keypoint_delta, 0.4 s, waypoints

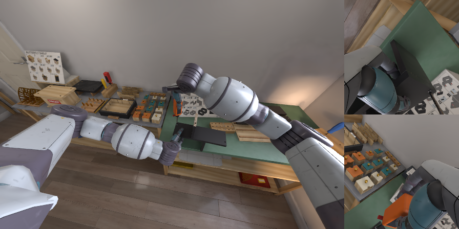R 25 427 520, 0 100 3, -19 -3 98, 35, tips 13 30 152, 30 84 154, 6 88 155. L 62 631 463, 45 0 89, 0 -100 0, 15, tips 22 -39 154, 29 -76 154, 6 -72 155. Base. Camera 756, 0 71 71, 100 0 0

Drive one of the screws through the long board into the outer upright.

R502515502497500511503501483t512539487i500477493m500481494 L500501502501505500501496500t500501500i500507500m500500499 B500500500
